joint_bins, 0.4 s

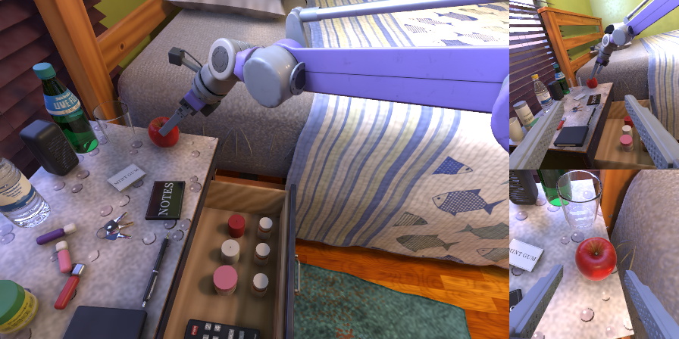R joints 36 39 100 28 43 148, 623 -585 354, 62 -16 -77, -25 -97 0, 80. L joints 12 3 125 90 83 69, 402 27 500, 31 -95 -7, -94 -30 -16, 80. Torso joints 92. Camera 400 -96 755, 3 -67 -74, -99 -12 7

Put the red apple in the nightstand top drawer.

127 139 128 126 128 130 255 128 128 128 128 128 128 255 128
